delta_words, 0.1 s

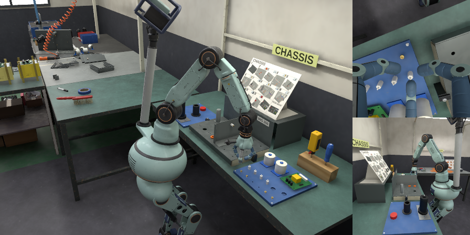R 353 895 1276, -1 100 1, 39 -1 92, 28, tips 0 -27 133, 17 10 133, -17 10 133. Base. Camera 961, 0 45 89, 100 0 0

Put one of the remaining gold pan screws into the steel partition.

R right 1 down 26 near 16 tipnear 1 cw 3 close 5t500505500i499499500m501500500 B500500500
